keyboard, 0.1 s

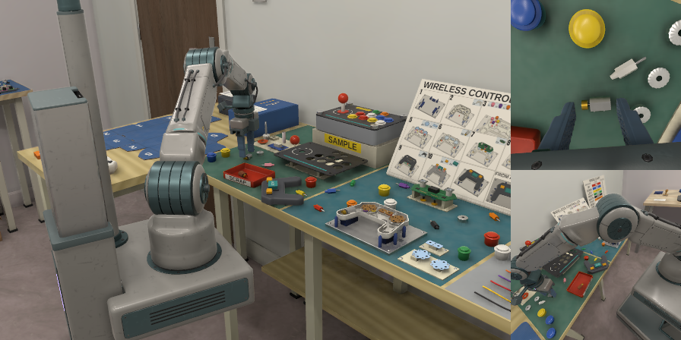R -60 619 1723, 1 100 0, 48 -1 88, 46. Base. Camera 649, -2 37 93, 100 5 0

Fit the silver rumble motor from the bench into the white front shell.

> f2
